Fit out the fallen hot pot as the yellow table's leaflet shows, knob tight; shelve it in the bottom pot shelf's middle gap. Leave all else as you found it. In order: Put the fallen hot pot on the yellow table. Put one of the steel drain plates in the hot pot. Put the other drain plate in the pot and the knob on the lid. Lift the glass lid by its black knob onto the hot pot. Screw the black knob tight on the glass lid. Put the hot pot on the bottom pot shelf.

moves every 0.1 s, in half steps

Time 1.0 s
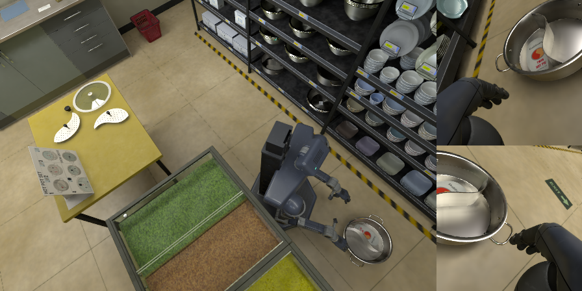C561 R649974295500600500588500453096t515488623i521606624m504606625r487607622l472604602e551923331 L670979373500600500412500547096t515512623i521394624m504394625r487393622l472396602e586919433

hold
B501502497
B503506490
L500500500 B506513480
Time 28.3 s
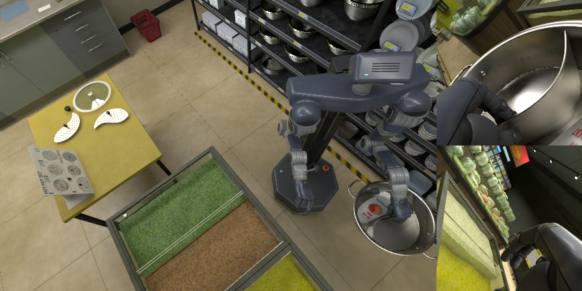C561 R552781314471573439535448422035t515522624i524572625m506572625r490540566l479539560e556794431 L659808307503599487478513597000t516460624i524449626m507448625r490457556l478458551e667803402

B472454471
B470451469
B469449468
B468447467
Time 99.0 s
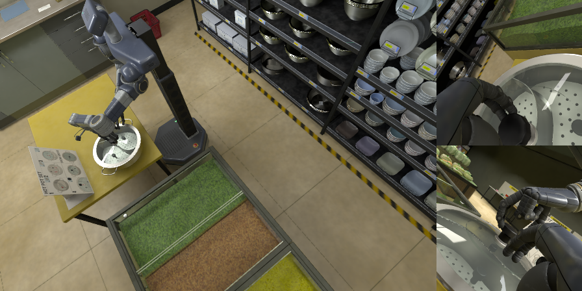C561 R285812468493581442490441420054t515512621i524581625m506581626r490540566l479539559e272794595 L280804436500600500400500510038t515479624i524427625m506426625r490457556l478458551e317727413

hold
hold
hold
Le502510500
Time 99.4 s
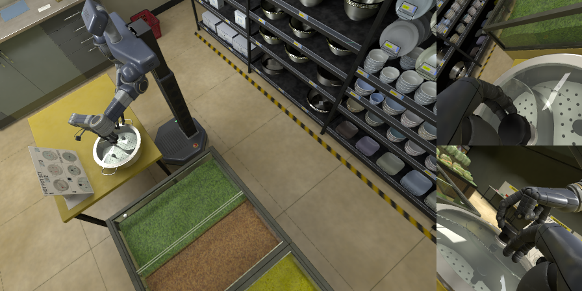C561 R285812468493581442490441420054t515512621i524581625m506581626r490540566l479539559e272794595 L280804436500600500400500510038t515479624i524427625m506426625r490457556l478458551e317727413

Le509524496
Lt501475493m500512496e511534495
Re507500502 L500500502500498500500t500488498i499506499m500506499
L500500502500494500500t500501500i500499500m500499500
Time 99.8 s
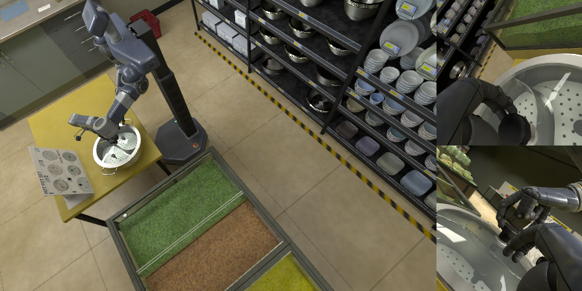C561 R285812468493581442490441420054t515513621i524581625m506581626r490540566l479539559e272795595 L280804436500600500400500509038t515480624i524427625m506426625r490457556l478458551e319732413

L502500501500492500500t500501500i500498500m500498500
Rt499491501 L502500501500488500500t500502500i500497500m500497500
L500500502500462500500t500503500i500496500m500496500
L500500500498424500500t501507500i500494500m500494500r500502502l500501502e526514489
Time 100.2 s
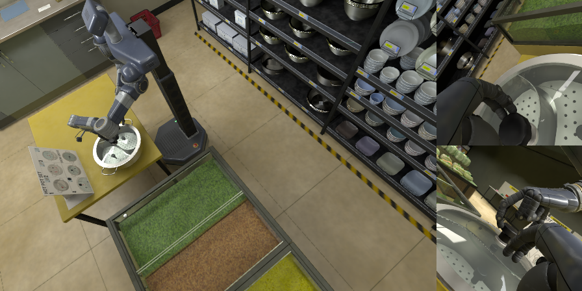C561 R285812468493581442490441420053t515513622i524581625m506581626r490540566l479539559e272795595 L281804437500600500400500494045t515483624i524424625m506423625r490457556l478458551e320734412

L502500500500402500500t501506500m500496500r500501504l500501503
L502498500500396500500t500503500r500503505l501502506e561526481
Rt499491500 L502498500500396500500r500501506l500500504e569522481
L500500502500396500500r500500504l500500502
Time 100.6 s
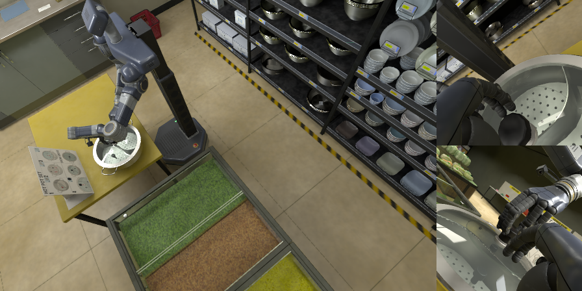C561 R285812468493581442490441420053t515513622i524581625m506581626r490540566l479539559e272795595 L281804436500600500433500426054t515488624i524419625m506419626r490460561l478460556e332738409

Rt500491500 L500500502500394500500r500500504l500500502e591520486
L502498501500394502500r500500502
Rt500491501 L502498500500396500500r500500502e602512497
Rt500492501 L502500501500396500500l501500501
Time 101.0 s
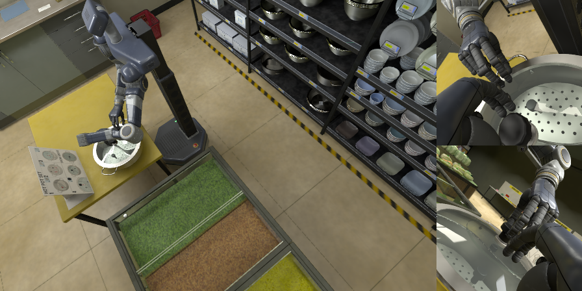C561 R285812468493581442490441420053t515513621i524581625m506581626r490540566l479539559e272795595 L280804436500600500507500400054t515488624i524419625m506419626r490460565l478460558e353742407

L502500501500396500500r500500501l501500501e604500511
L500500502500396500500
Rt500492500 L500498502500402500500l500501501e580478515
L500498502500414500500
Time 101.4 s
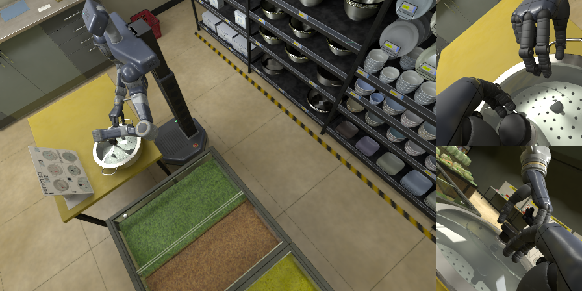C561 R285812468493581442490441420052t515514622i524581625m506581626r490540566l479539559e272795595 L281804436501600500569500427054t515488624i524419625m506419626r490460566l479460559e373740410

L500500502498422500500
Rt499493501 L499500502498430500500e512446499
L499498504500438502500e501454498
L501498504502442501500
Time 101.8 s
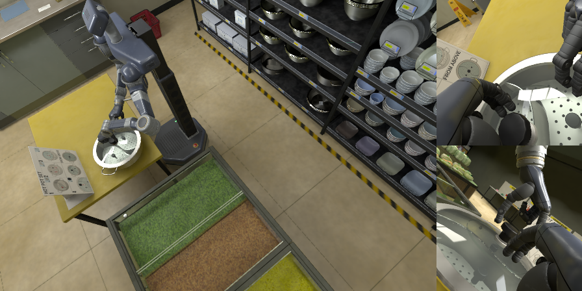C561 R285812468493581442490441420051t516515622i524581625m506581626r490540566l479539559e272795595 L281804436500600499598500480054t515488624i524419625m506419626r490460566l478461559e377730410

Rt499493501 L501500504502438500500
Rt499493501 L500500500500426500500
Rt499494501 L498498499498414500500
L498498499498404500500
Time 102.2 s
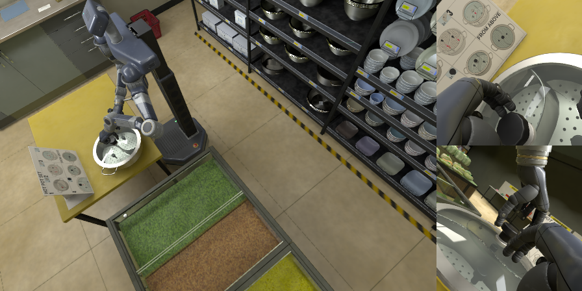C561 R285812468493581442490441420051t516515622i524581625m506581626r490540566l479539559e272795595 L281804437500600501594500534054t515488624i524419625m506419626r490460566l478461559e377746412

L498498499498398500500
Rt499494501 L500498498500394498500e386586514
L500500500500396498500
L503502503498428499500
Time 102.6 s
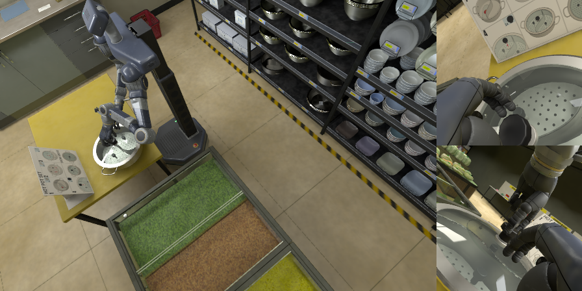C561 R285812468493581442490441420050t516516622i524581625m506581626r490540566l479539559e272795595 L280803436499600501552500585054t515488624i524419625m506419626r490460566l478461559e356765415

L505502505499470496500
hold
Rt498493501
Rt498492501 Lt500497500i500503500m500503500
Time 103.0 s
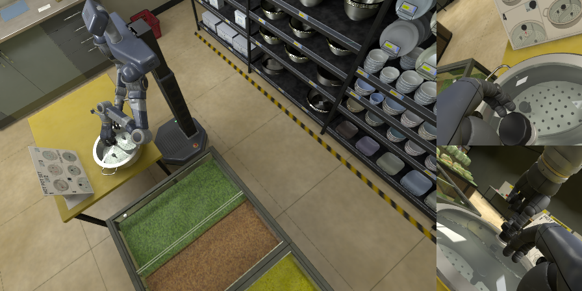C561 R285812469493581442490441420050t515516623i524581625m506581626r490540566l479539559e272795595 L281804437500600500531500595054t515488624i524419625m506419626r490460566l478461559e351768417

Lt500489500i500511500m500511500
L500500500t500488500i500512500m500512500
Rt498491502 Lt500499500i500501500m500501500
Lt501494499i499501499m500501498r500500499l501500499
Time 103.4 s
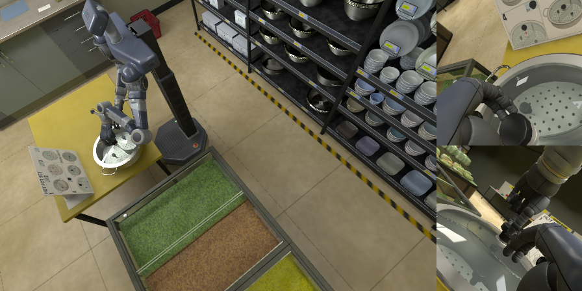C561 R285812469493581442490441420050t515516623i524581625m506581626r490540566l479539559e272795595 L281804436500600500531500595041t515482625i524426626m506426626r490460566l478461559e351768417

Rt498491501 Lt501483496i499506498m500506497r500500497l501499498
Rt498490501 L500500502500504500500t502475494i498512498m500512496l501499497
Rt499489500 L500500500500536500500t502478494i499512498r500500497e542472485
L500500500500580500500t502475493i499516497m500515496r500500497l501500498
